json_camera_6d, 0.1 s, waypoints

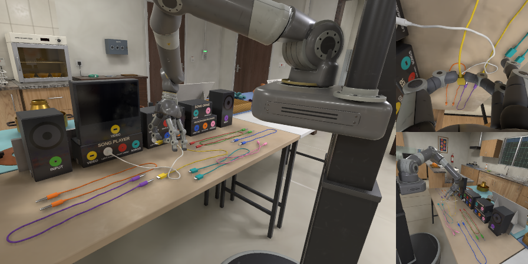R -149 39 930, -17 98 10, 82 19 -54, 12, tips 0 -21 159, 30 95 176, 0 14 161, -30 94 176. Base. Camera 437, 4 -95 -32
{"arm": {"position": [-0.149, 0.039, 0.930], "rotation": [0.551, 0.010, 0.835, 0.818, 0.193, -0.542], "gripper": 0.012, "thumb": [0.000, -0.021, 0.159], "index": [0.030, 0.095, 0.176], "middle": [0.000, 0.014, 0.161], "ring": [-0.030, 0.094, 0.176]}, "base": [0.000, 0.000, 0.000]}

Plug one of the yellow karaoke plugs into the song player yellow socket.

{"arm": {"position": [-0.148, 0.030, 0.910], "rotation": [0.289, -0.037, 0.957, 0.953, 0.109, -0.283], "gripper": 0.000, "thumb": [0.000, 0.003, 0.143], "index": [0.030, 0.095, 0.176], "middle": [0.000, -0.021, 0.133], "ring": [-0.030, 0.094, 0.176]}, "base": [0.000, 0.000, -0.001]}
